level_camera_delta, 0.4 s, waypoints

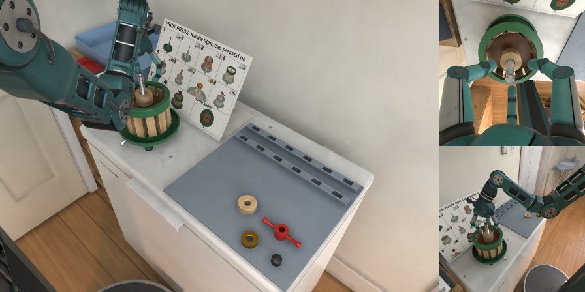R -234 559 858, 0 100 1, 42 0 -91, 64, tips 0 -40 152, 35 20 152, -35 20 152. Base. Camera 789, 1 71 71, 100 -1 0

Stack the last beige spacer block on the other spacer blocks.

R625529413500500501504t500497500i502501500m499501500 B500500500
